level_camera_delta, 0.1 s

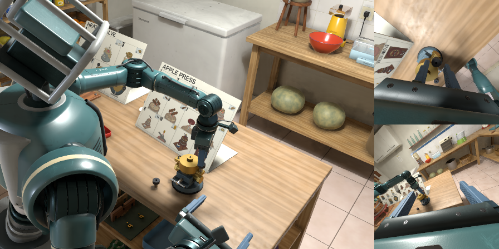R 120 592 544, 52 18 83, 78 28 -55, 110. L 113 803 1004, -1 100 0, -27 0 -96, 36. Base. Camera 949, 4 55 83, 100 -8 0

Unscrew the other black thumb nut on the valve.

R500500500 L500506500500500500500 B500500500
